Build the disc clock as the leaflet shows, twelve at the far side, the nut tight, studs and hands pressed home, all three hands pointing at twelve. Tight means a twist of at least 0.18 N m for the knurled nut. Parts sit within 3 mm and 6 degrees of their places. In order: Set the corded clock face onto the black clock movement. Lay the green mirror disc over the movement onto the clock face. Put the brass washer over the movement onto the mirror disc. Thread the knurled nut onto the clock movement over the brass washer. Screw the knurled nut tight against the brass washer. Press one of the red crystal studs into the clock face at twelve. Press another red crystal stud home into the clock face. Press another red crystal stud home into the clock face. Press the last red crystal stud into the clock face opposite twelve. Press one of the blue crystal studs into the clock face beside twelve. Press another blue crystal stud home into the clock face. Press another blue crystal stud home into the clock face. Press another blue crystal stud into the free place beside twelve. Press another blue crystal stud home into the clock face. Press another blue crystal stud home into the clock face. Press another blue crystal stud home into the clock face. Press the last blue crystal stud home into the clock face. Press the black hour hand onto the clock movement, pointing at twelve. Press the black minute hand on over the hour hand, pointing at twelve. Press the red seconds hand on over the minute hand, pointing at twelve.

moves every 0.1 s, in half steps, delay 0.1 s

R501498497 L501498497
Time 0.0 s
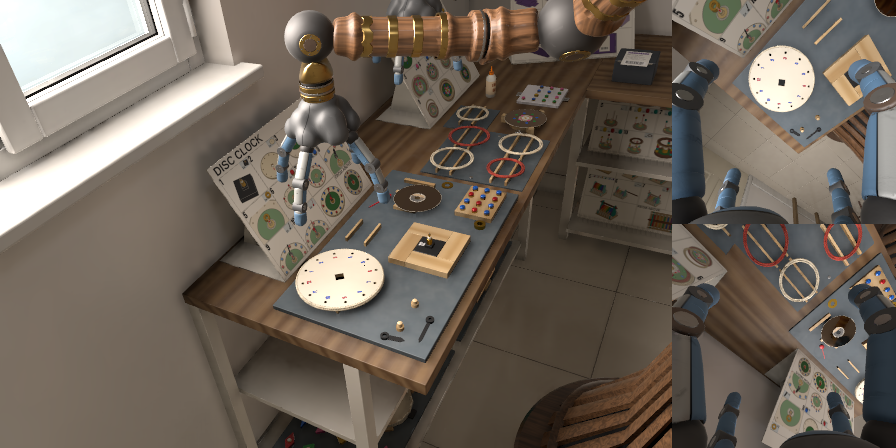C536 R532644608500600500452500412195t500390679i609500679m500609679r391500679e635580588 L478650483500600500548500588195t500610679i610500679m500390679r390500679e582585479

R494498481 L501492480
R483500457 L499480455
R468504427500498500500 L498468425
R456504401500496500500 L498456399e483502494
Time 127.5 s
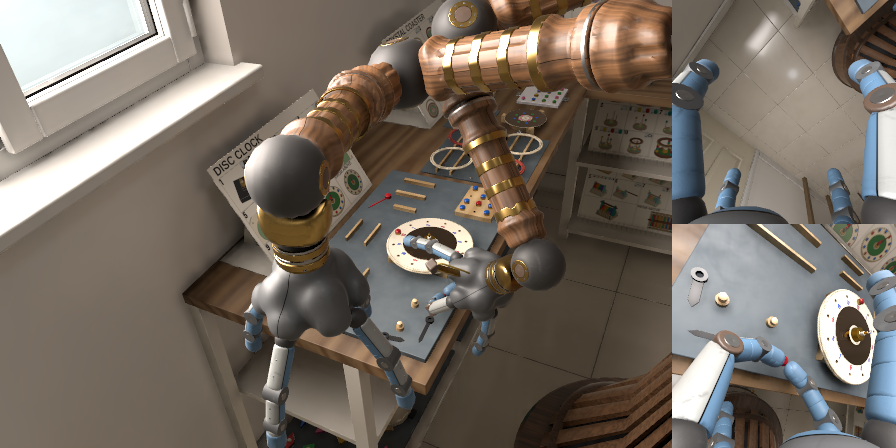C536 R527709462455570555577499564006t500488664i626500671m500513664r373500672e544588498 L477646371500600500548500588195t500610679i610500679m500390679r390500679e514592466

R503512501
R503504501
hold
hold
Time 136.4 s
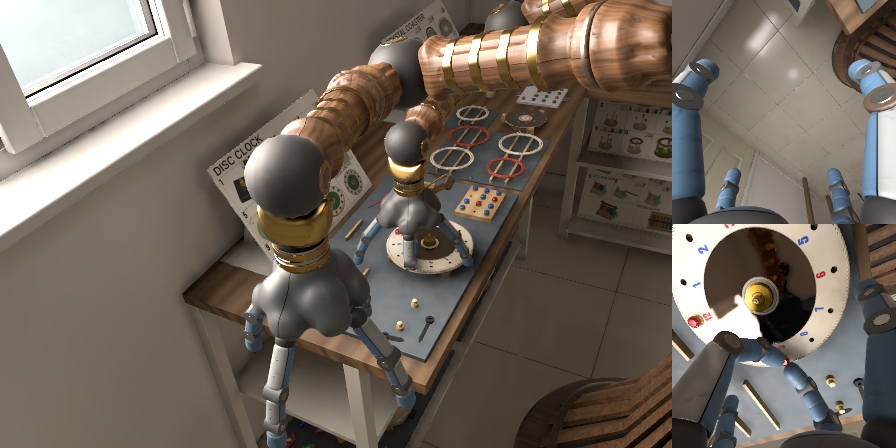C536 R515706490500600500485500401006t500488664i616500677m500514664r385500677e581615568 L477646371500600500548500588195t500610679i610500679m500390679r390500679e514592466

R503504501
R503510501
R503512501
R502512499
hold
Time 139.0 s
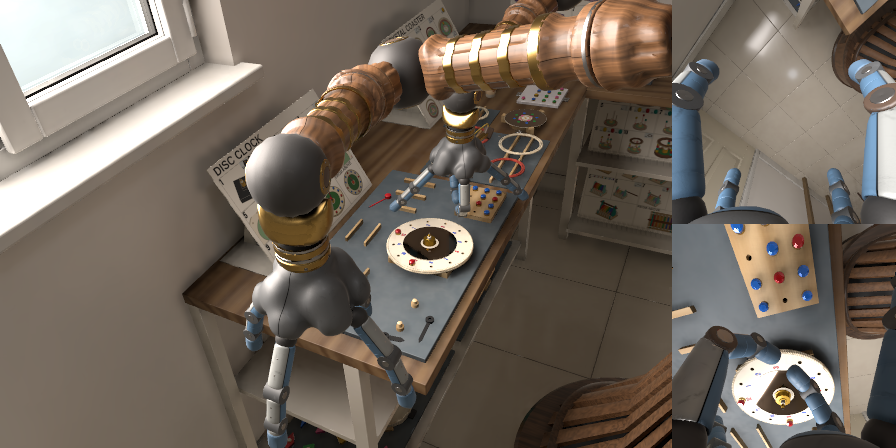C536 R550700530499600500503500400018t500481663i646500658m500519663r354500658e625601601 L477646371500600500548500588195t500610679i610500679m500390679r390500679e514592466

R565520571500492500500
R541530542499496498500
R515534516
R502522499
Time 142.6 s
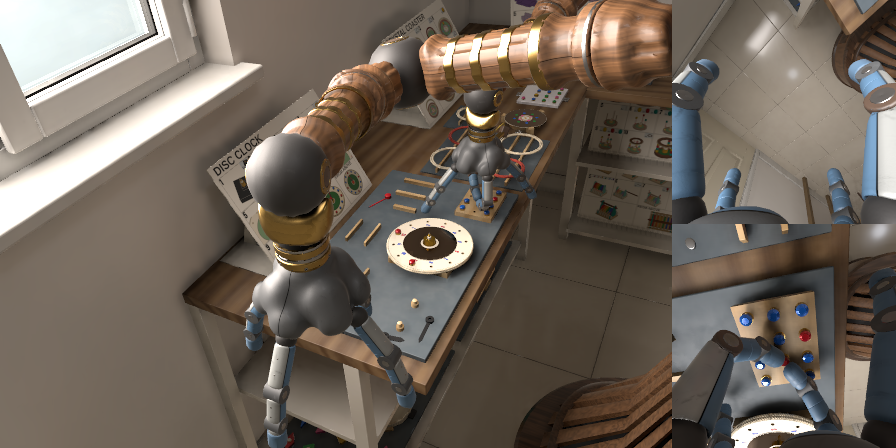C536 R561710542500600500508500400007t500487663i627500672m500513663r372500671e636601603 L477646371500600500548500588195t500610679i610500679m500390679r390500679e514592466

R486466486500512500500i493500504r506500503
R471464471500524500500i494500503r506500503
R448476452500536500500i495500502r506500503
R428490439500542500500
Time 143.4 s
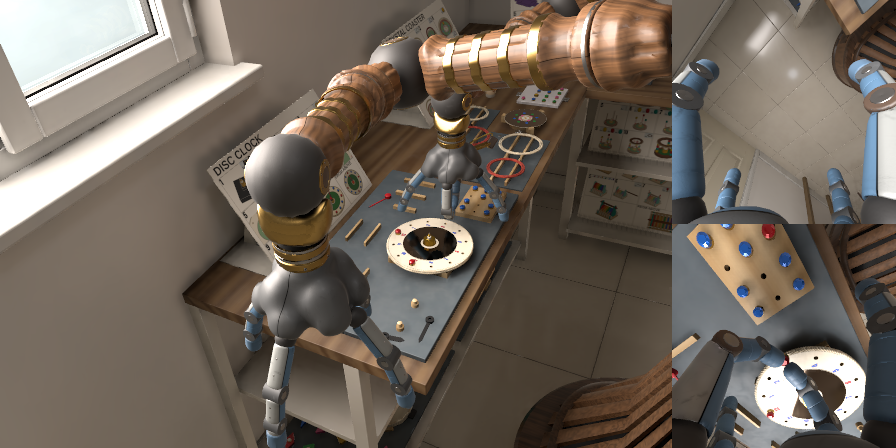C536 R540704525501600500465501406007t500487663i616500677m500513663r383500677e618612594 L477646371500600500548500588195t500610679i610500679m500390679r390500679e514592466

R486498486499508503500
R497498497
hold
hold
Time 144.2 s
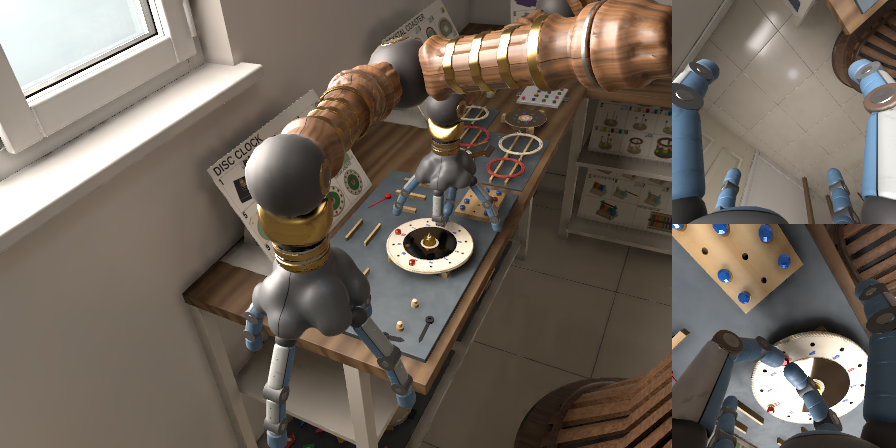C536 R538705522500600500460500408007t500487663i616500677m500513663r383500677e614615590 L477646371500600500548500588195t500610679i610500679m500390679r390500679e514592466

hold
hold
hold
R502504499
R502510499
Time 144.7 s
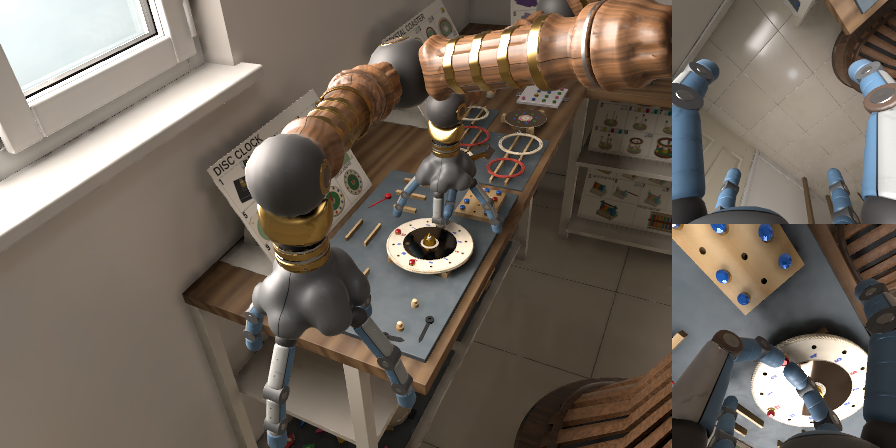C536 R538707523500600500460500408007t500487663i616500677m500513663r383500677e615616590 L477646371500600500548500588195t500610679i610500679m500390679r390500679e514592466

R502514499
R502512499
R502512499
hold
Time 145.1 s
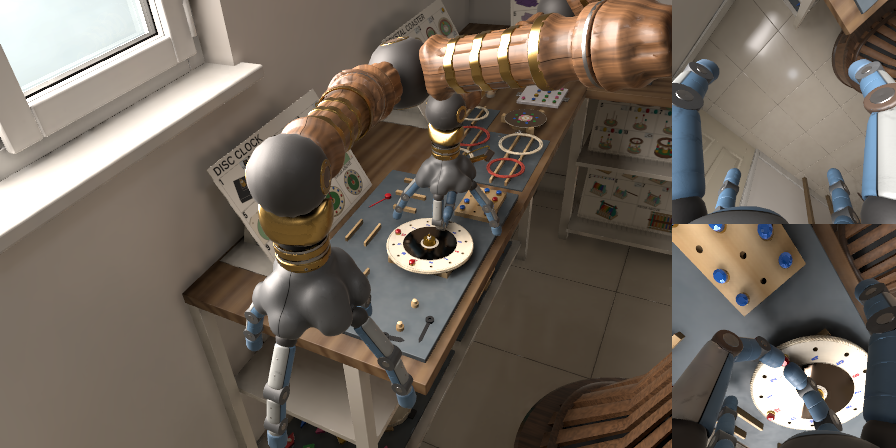C536 R538708523500600500460500408007t500487663i616500677m500514663r383500677e615617590 L477646371500600500548500588195t500610679i610500679m500390679r390500679e514592466

R502510499
hold
Rt500505497m500493496r501500500
R502504499t500502499m500498499
R502498499t500499500m500501500r499500500
R502496499t500498500r499500500
R502492499t500497500m500502500
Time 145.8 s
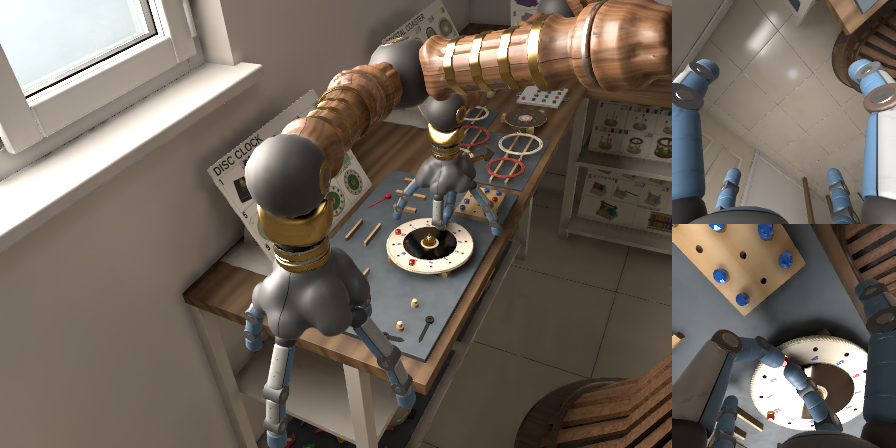C536 R538708523500600500460500408007t500487662i616500677m500514662r383500677e615617590 L477646371500600500548500588195t500610679i610500679m500390679r390500679e514592466

R502482499t500495500i511500494m500504500r490500494
R506476500500504500500i517500491m500504500r483500490
R522480511500516500500i517500490r480500487
R540488525500532500500i515500490r484500489
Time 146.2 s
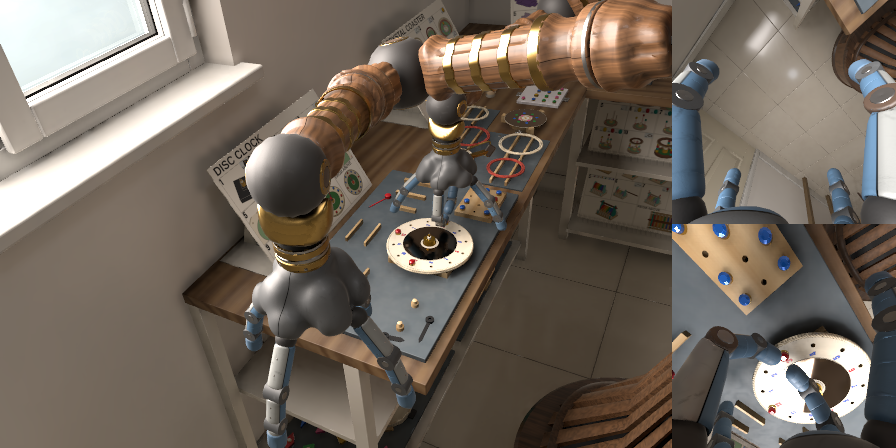C536 R538704523500600500457500410016t500482662i628500670m500518662r371500670e615616590 L477646371500600500548500588195t500610679i610500679m500390679r390500679e514592466

R564494541500550500500i513500490r488500491
R584498554500562500500r492500494e608518517
R593500560500568500500i507500495r495500496
R593500560500568500500i504500497
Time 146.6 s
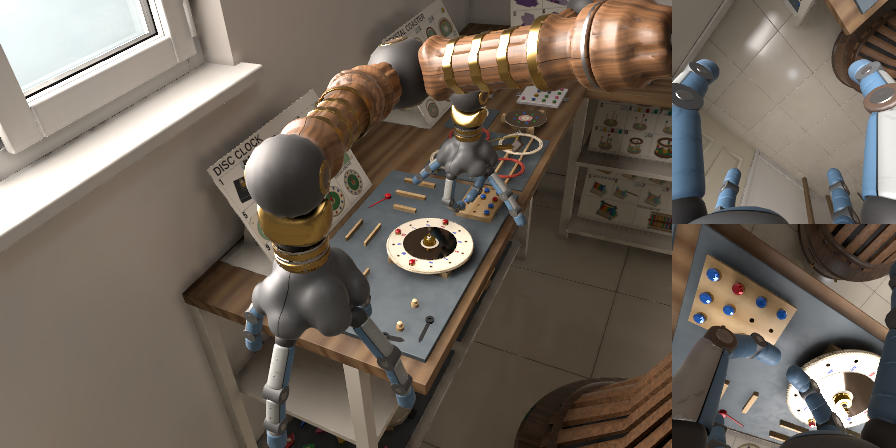C536 R553703533499600500425499433017t500481662i643500660m500518662r355500659e633619594 L477646371500600500548500588195t500610679i610500679m500390679r390500679e514592466

R584500553499564498500
R572504544501556497500
R544516528501534497500i503500497r499500499
R519524510i504500496
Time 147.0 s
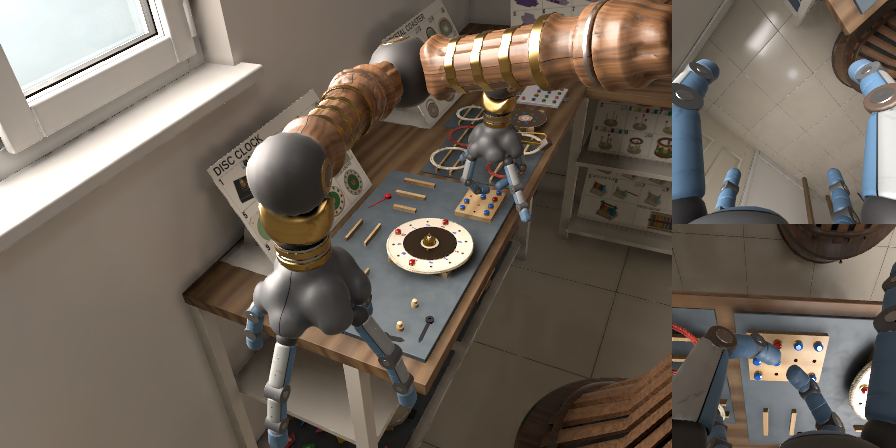C536 R570704544499600500404499473017t500481662i643500660m500518662r355500659e660623593 L478646371500600500548500588195t500610679i610500679m500390679r390500679e514592466

R505516502502502499500
R500504500502500499500r498500498
Ri504500496
R501498497
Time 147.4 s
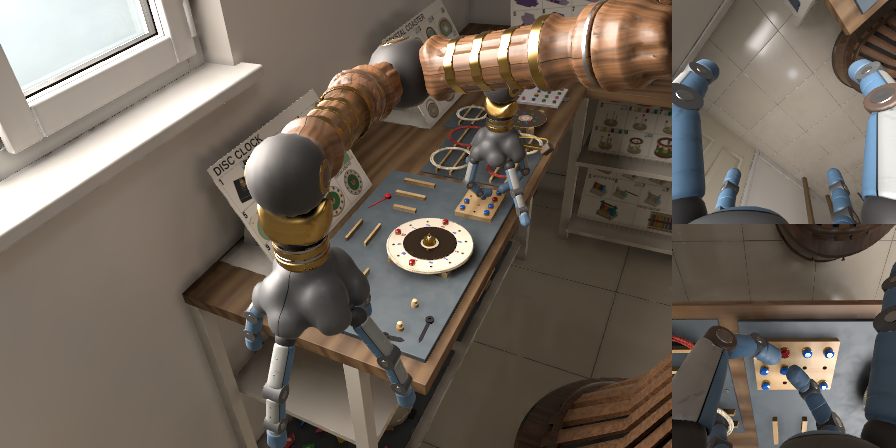C536 R571707545500600500403500475017t500481662i643500660m500518662r356500659e664624592 L477646371500600500548500588195t500610679i610500679m500390679r390500679e514592466

hold
hold
R501510497
R501520497
R501518497
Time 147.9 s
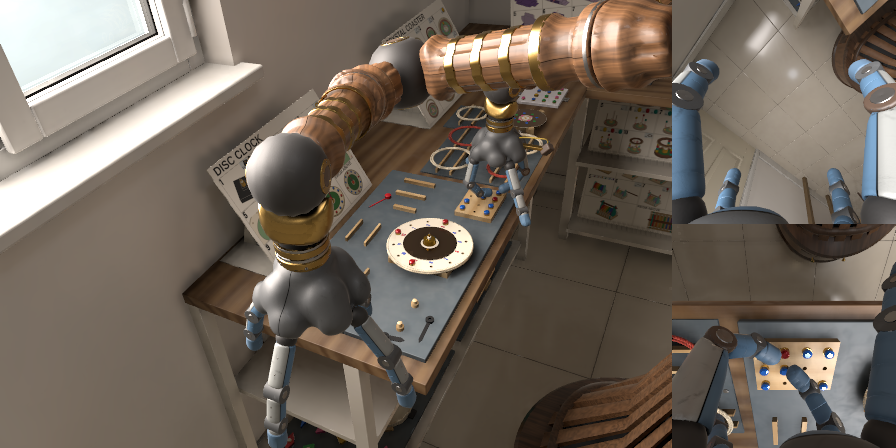C536 R571708545500600500403500475017t500481662i643500660m500518662r356500659e663625592 L477646371500600500548500588195t500610679i610500679m500390679r390500679e514592466

R501512497
hold
hold
Rt500502501i503500497m500498501r498500498
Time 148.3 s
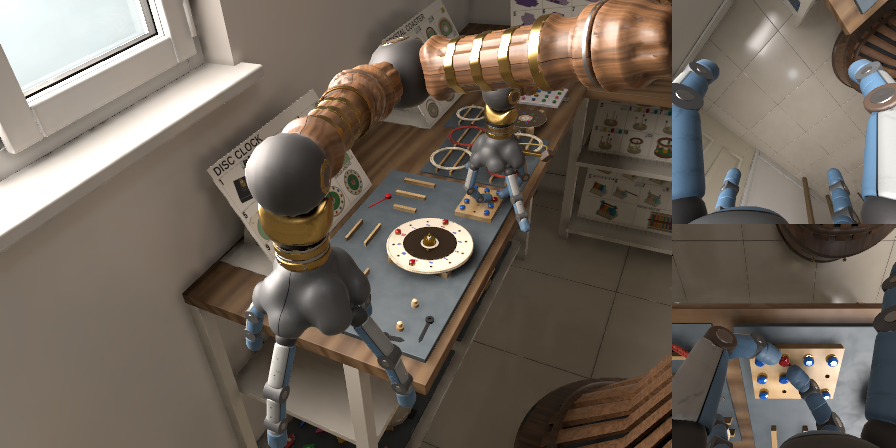C536 R571711545500600500403500475017t500481662i643500660m500518662r356500659e663626591 L477646371500600500548500588195t500610679i610500679m500390679r390500679e514592466

Rt500504501m500496501
Rt500505500m500495500
Rt500505500m500494500
Rt500505500m500494500
Rt500500499m500499499
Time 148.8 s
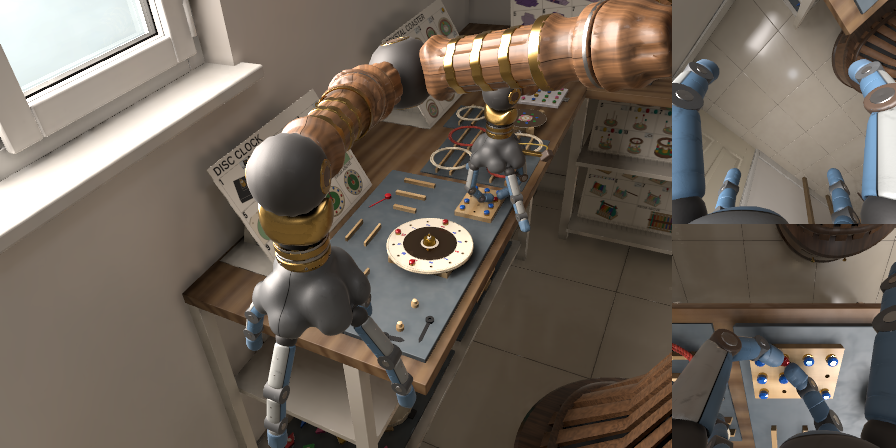C536 R571711545500600500403500475008t500486663i642500661m500514663r357500660e663626591 L477646371500600500548500588195t500610679i610500679m500390679r390500679e514592466

Rt500502497i503500498m500496496r498500498
Rt500503496i499500500m500495494r501500501
Ri497500503m500495496r504500503
Rt500504498i492500506m500494496r505500504
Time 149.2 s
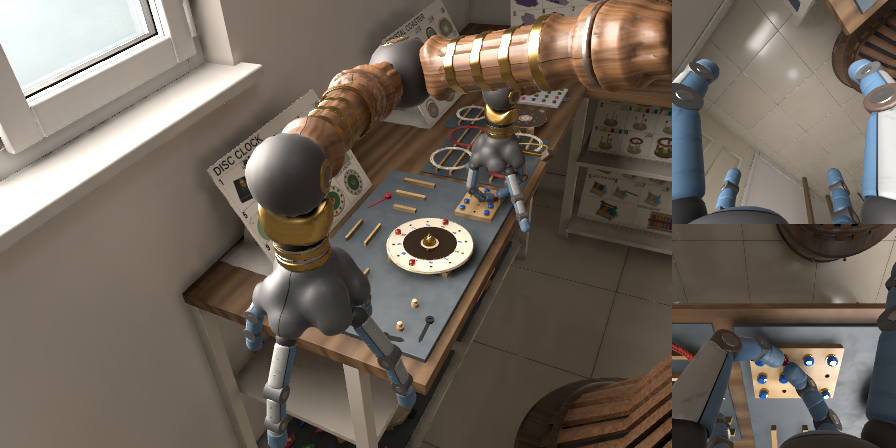C536 R571711545500600500403500475007t500487662i643500660m500513663r358500661e663626591 L477646371500600500548500588195t500610679i610500679m500390679r390500679e514592466

Rt500505497i492500506m500493495r507500505
Ri492500506m500492495r508500506
Ri492500505r508500506
R501498497i492500505r508500505
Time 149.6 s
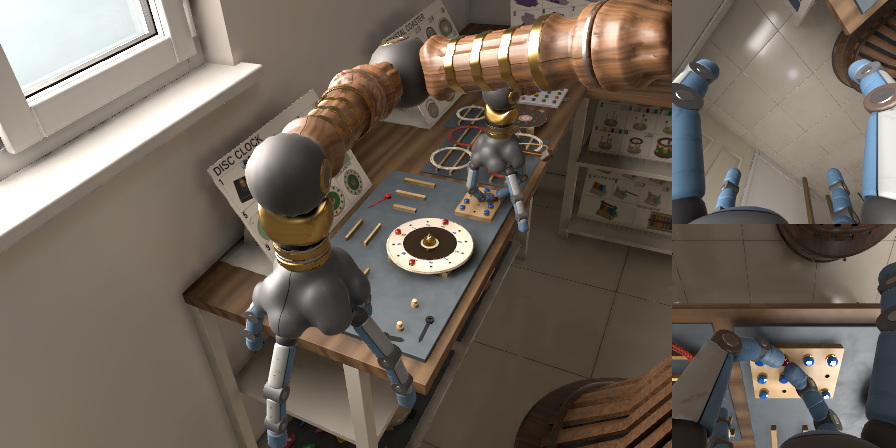C536 R571711545500600500403500475007t500487663i634500667m500513663r365500667e663626591 L477646371500600500548500588195t500610679i610500679m500390679r390500679e514592466

R501486497i492500505r506500504
R499474496i492500505m500492494
R491466482500506500500i492500504r505500502
R480464461500512500500r503500501
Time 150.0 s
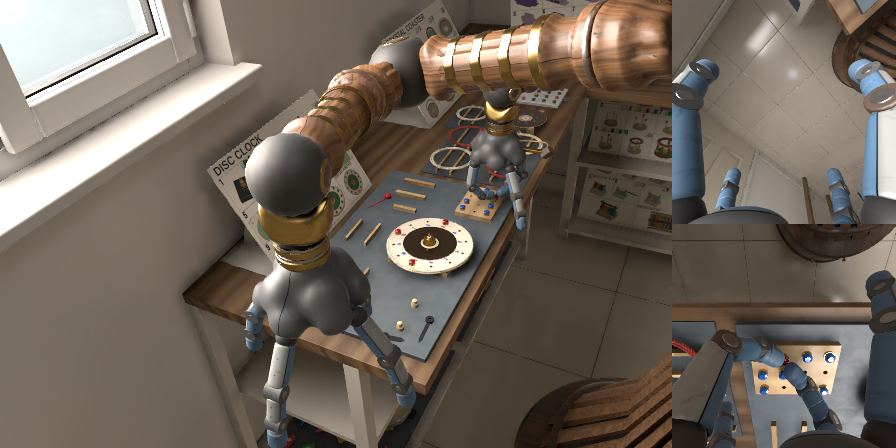C536 R571709545500600500403500475007t500487663i625500673m500513663r373500672e663625592 L477646371500600500548500588195t500610679i610500679m500390679r390500679e514592466

R464476432500516500500i496500502r503500501
R450490412500520500500i496500502r505500503
R444498399500522500500
R444500398500522500500
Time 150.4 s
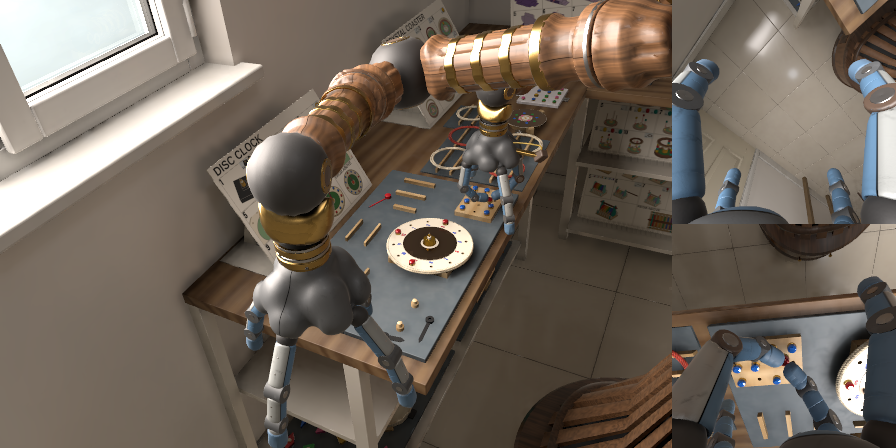C536 R563703532500600500401500487007t500487663i618500676m500513663r378500674e652633586 L477646371500600500548500588195t500610679i610500679m500390679r390500679e514592466

R443500396501522502500
R444500398501522502500e412546432
R447498405501522502500
R453498415501518502500
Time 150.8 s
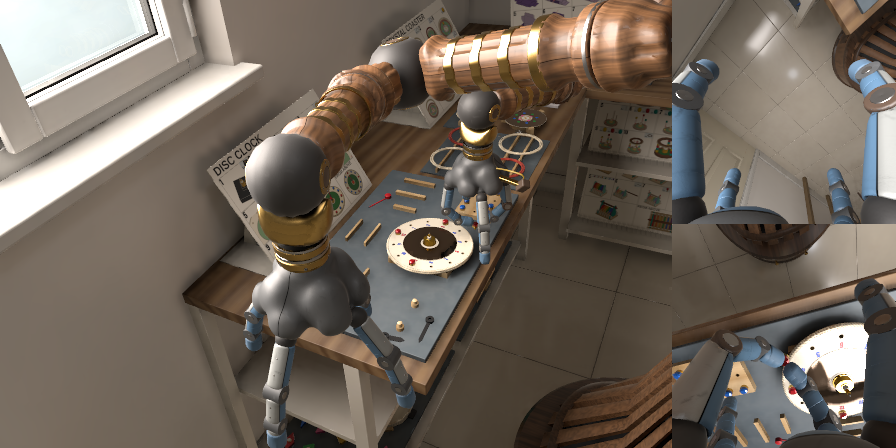C536 R551704509500600500400500504007t500487663i616500677m500513663r382500677e633645572 L477646371500600500548500588195t500610679i610500679m500390679r390500679e514592466

R466500438501514502500
R480500461499508503500
R491498482499504503500
hold
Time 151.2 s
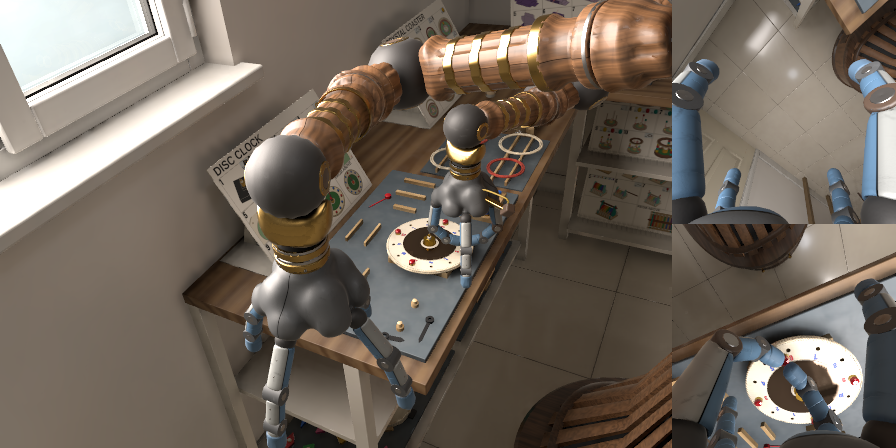C536 R543704495501600500401501515007t500487663i616500677m500513663r382500677e622650560 L477646371500600500548500588195t500610679i610500679m500390679r390500679e514592466

hold
hold
hold
hold
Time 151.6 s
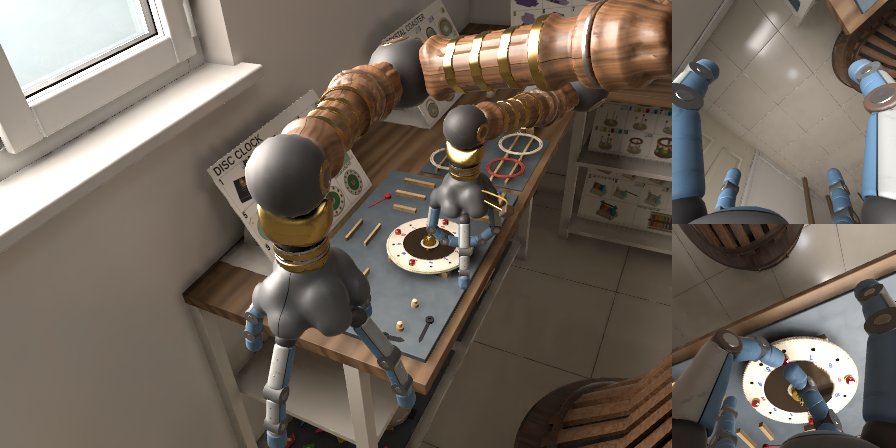C536 R543704495500600500401500516007t500487663i616500677m500513663r382500677e622651560 L477646371500600500548500588195t500610679i610500679m500390679r390500679e514592466

R503500501
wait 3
R502506499
R500512500
R500512500
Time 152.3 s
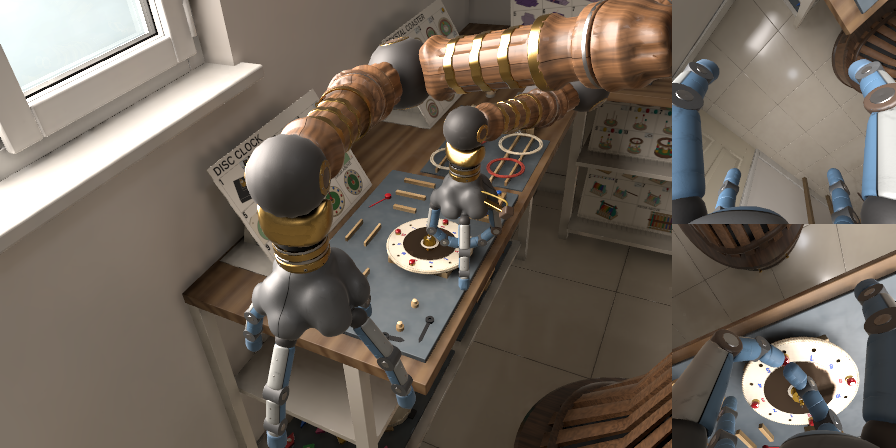C536 R543705495500600500401500515007t500487663i616500677m500513663r382500677e622651560 L477646371500600500548500588195t500610679i610500679m500390679r390500679e514592466

R503508501
R502504499
hold
hold
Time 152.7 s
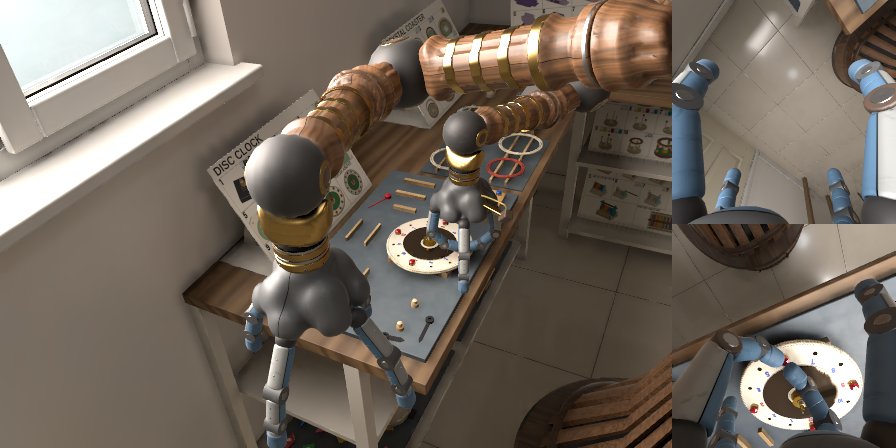C536 R542707495500600500401500515007t500487663i616500677m500513663r382500677e622651560 L477646371500600500548500588195t500610679i610500679m500390679r390500679e514592466

hold
R503504501
R503510501
R502514499
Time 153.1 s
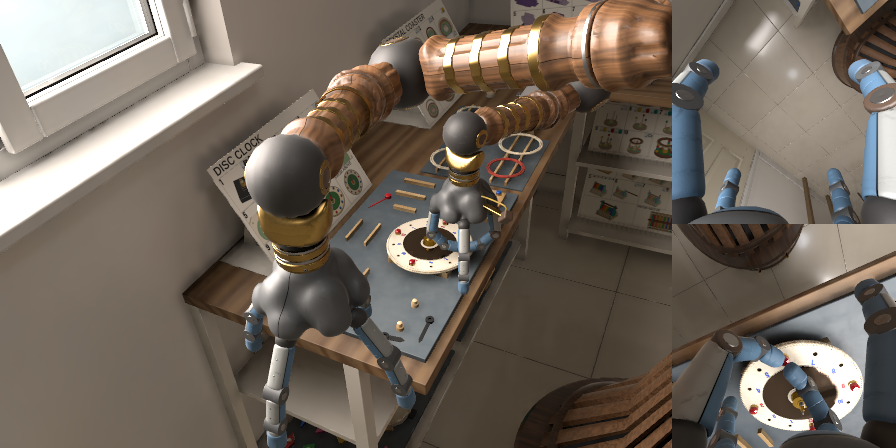C536 R543707495500600500401500515007t500487663i616500677m500513663r382500677e623651560 L477646371500600500548500588195t500610679i610500679m500390679r390500679e514592466

R502514499
hold
hold
R503504501t500504498m500494497
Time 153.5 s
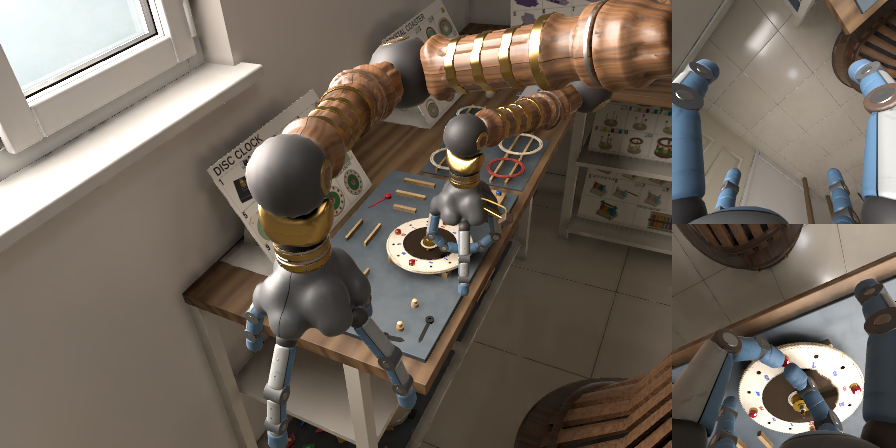C536 R543708495500600500401500515007t500487662i616500677m500513662r382500677e623651559 L477646371500600500548500588195t500610679i610500679m500390679r390500679e514592466

R503498501t500501499m500498499
R503496501t500499500m500501500
R502494499t500498500
R502484499t500498500m500503500e490492506
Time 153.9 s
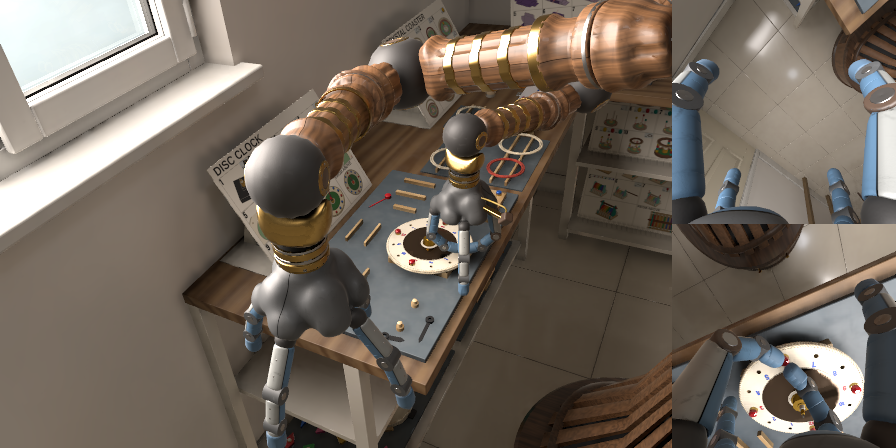C536 R542708495500600500401500515008t500486662i616500677m500514662r382500677e623651559 L477646371500600500548500588195t500610679i610500679m500390679r390500679e514592466

R503476503t500496500i510500495m500504500r491500495
R515478522i517500491m500504500r485500491
R529486544t500497501i521500487m500503501r484500490
R543494569500502500500i518500487r486500490
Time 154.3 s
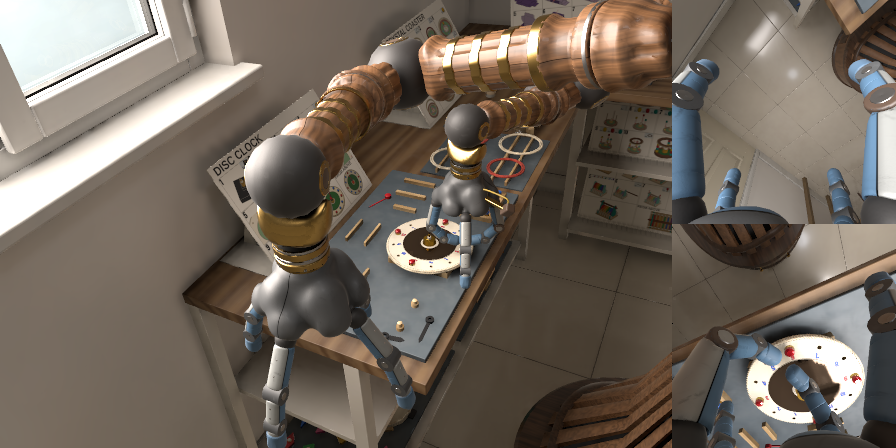C536 R544704498500600500401500515016t500482662i628500671m500517662r371500671e624650562 L477646371500600500548500588195t500610679i610500679m500390679r390500679e514592466

R553498589i512500490r487500490
R557498598500502500500i508500493r490500492e583470555
R557498600i505500496r493500494e583464555
R554500592499502498500e578466544
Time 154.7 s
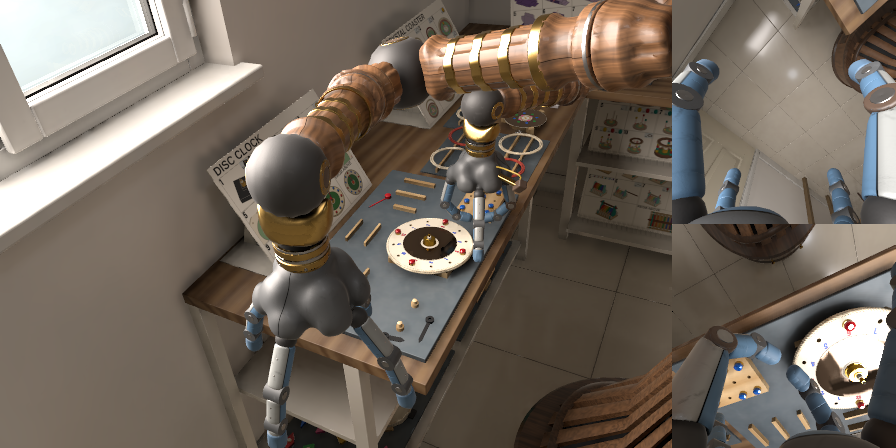C536 R555703518499600500401499517018t500481663i643500659m500518663r357500660e640646572 L477646371500600500548500588195t500610679i610500679m500390679r390500679e514592466

R547504578e567470533
R530514548501502497500
R515522522
R505516507
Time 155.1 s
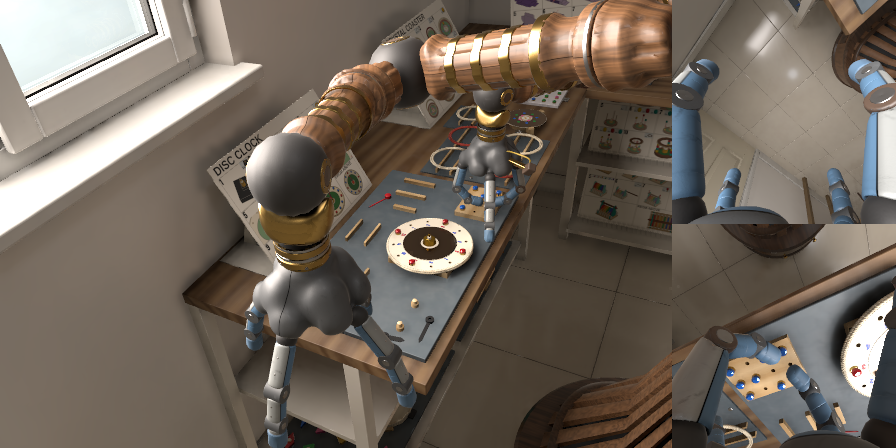C536 R563706532500600500402500518018t500481663i646500658m500518663r354500658e655640580 L477646371500600500548500588195t500610679i610500679m500390679r390500679e514592466

hold
hold
hold
hold
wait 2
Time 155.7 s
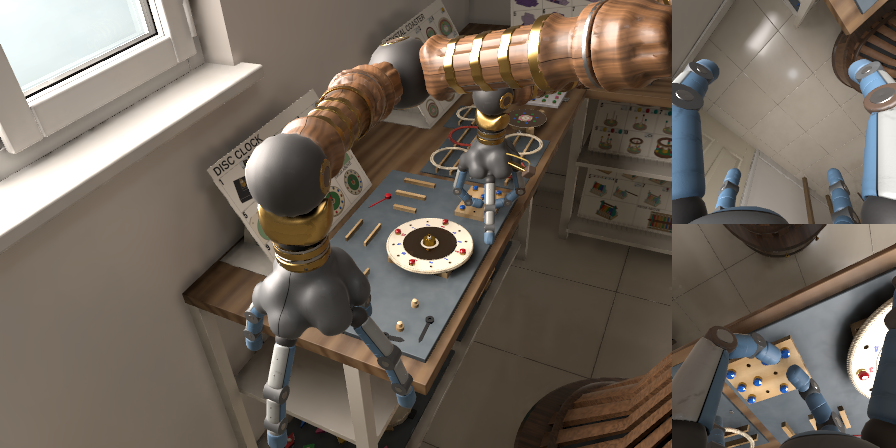C536 R564707532500600500402500518018t500481663i646500658m500518663r354500658e656640580 L477646371500600500548500588195t500610679i610500679m500390679r390500679e514592466

R501500497
hold
R501498497
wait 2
R499510498
R499520498
R501518497
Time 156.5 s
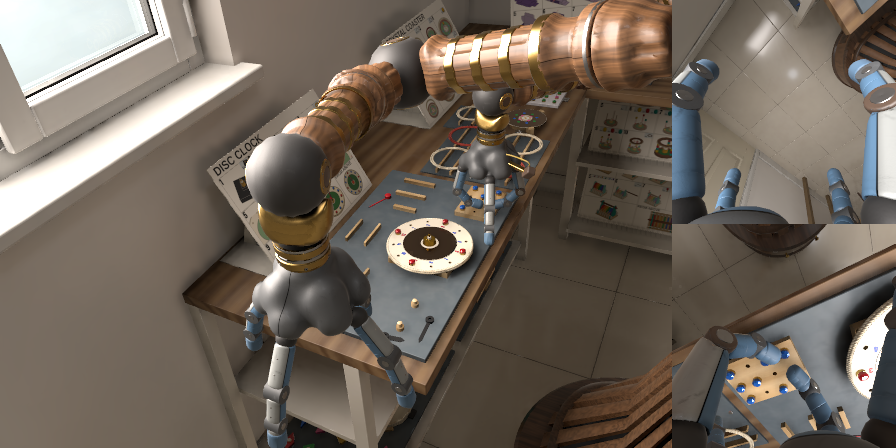C536 R563708532500600500402500518018t500481663i646500658m500518663r354500658e656640580 L477646371500600500548500588195t500610679i610500679m500390679r390500679e514592466

R501510497
R502504499
hold
R500500500
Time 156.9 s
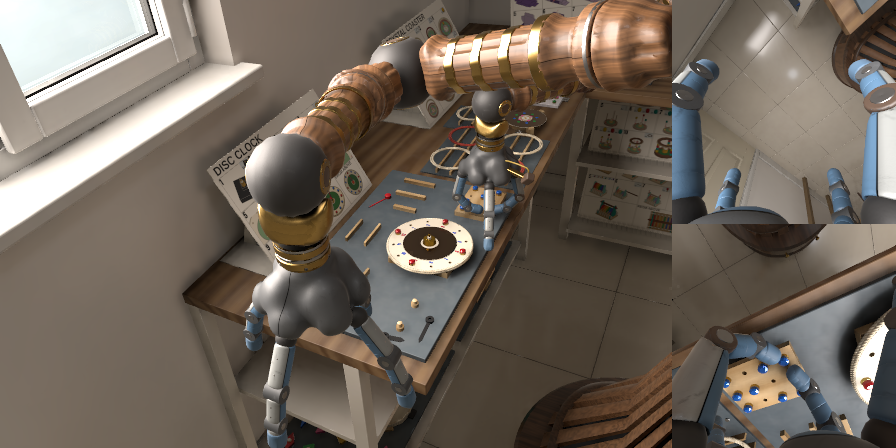C536 R563711532500600500402500518018t500481663i646500658m500518663r354500658e656640579 L477646371500600500548500588195t500610679i610500679m500390679r390500679e514592466

Rt500503500m500497500
Rt500505500m500495500
Rt500505500m500495500
Rt500505500m500495500
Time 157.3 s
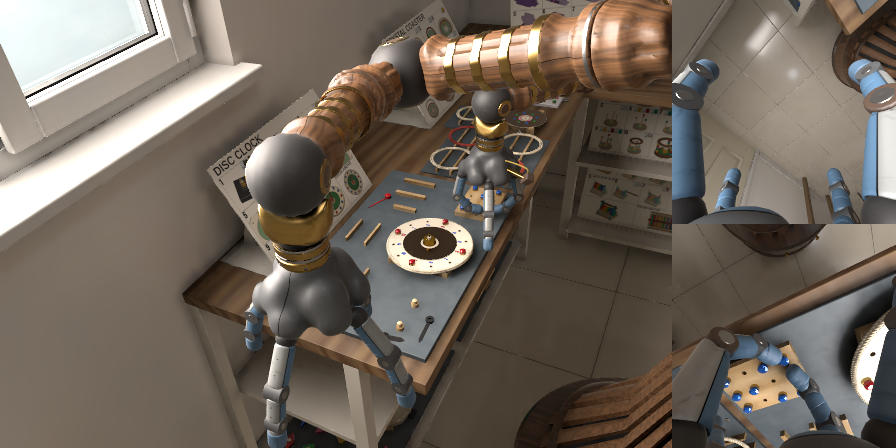C536 R563711532500600500402500518013t500484663i646500658m500516663r354500658e656640579 L477646371500600500548500588195t500610679i610500679m500390679r390500679e514592466

Rt500505500m500495500
Rt500501499m500498499
Rt500502497i498500502m500495496r502500502
Ri493500506m500494495r507500506
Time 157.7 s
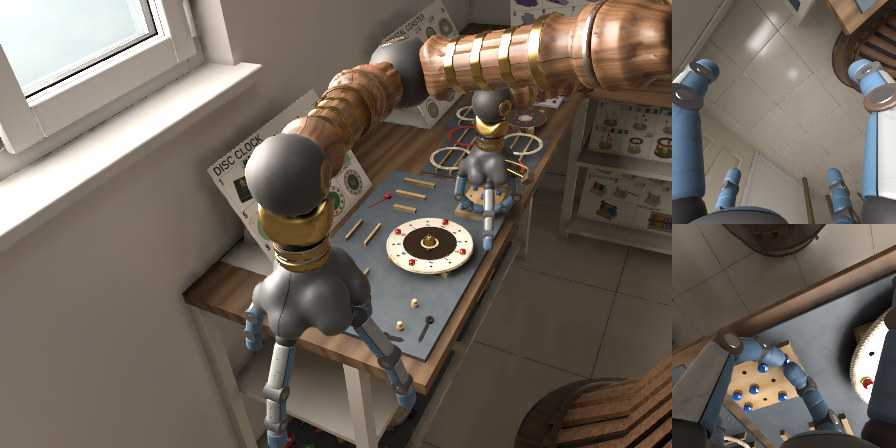C536 R563711532500600500402500518006t500487664i646500658m500513664r354500658e656640579 L477646371500600500548500588195t500610679i610500679m500390679r390500679e514592466

Rt500505497i492500506m500493495r508500506
Ri492500506r508500506
Rt500506496i492500506m500492494r508500506
Ri492500505m500491494r508500505
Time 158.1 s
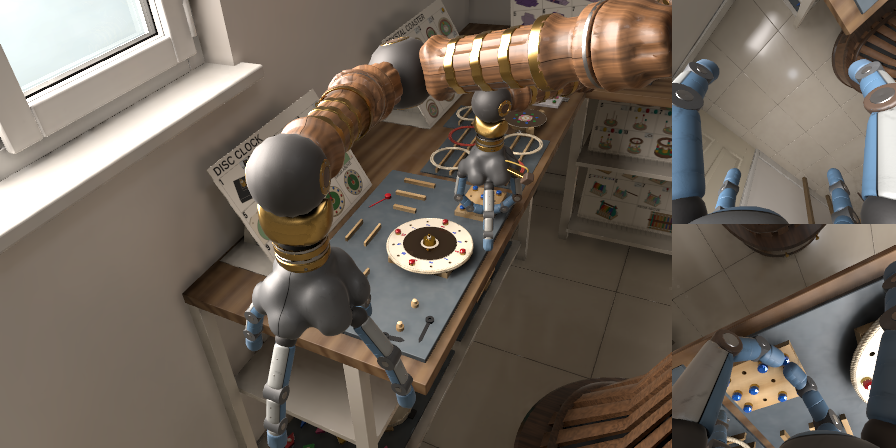C536 R563711532500600500402500518007t500487663i637500664m500513663r362500664e656640579 L477646371500600500548500588195t500610679i610500679m500390679r390500679e514592466

Ri492500505r508500505
R502498499i492500505r508500505
R502488499i492500505r508500505
R501472497i491500505r508500505
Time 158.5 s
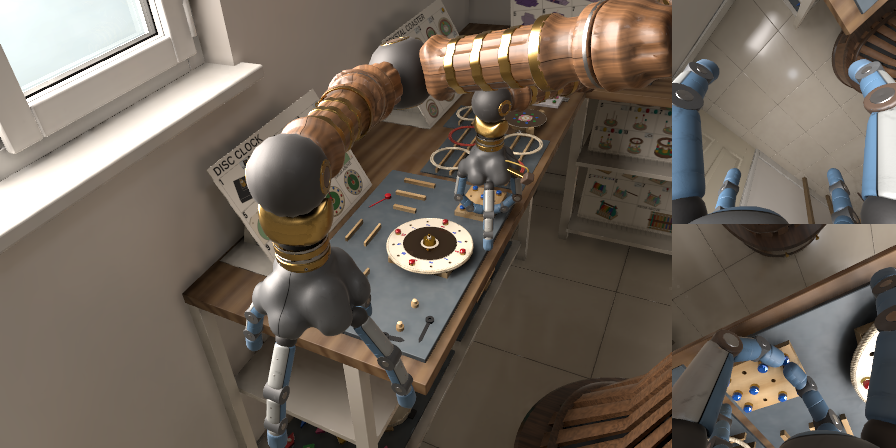C536 R563711532500600500402500518007t500487663i628500670m500513663r372500670e656640579 L477646371500600500548500588195t500610679i610500679m500390679r390500679e514592466

R499452498500508500500i492500504r509500504
R492438497500516500500i494500503r507500503
R460434492500524500500i495500502r505500502
R425440485500532500500
